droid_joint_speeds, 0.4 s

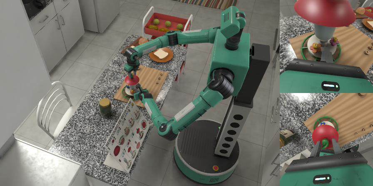R joints 69 8 -69 69 -117 98 83, 676 0 210, 1 -1 -100, -48 -88 0, 40. L joints 43 32 -76 89 -148 20 21, 641 20 62, 56 -65 -52, -76 -65 0, 0. Torso joints 713. Base. Camera 212 1365 1647, 19 -63 -75, -96 -27 -1

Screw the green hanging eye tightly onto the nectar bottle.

[-0.02, -0.01, -0.02, -0.02, -0.02, -0.03, -0.01, 0.96, 0.00, 0.00, 0.00, 0.00, 0.00, 0.00, 0.00, 1.00, 0.000, 0.000, 0.000, 0.000]
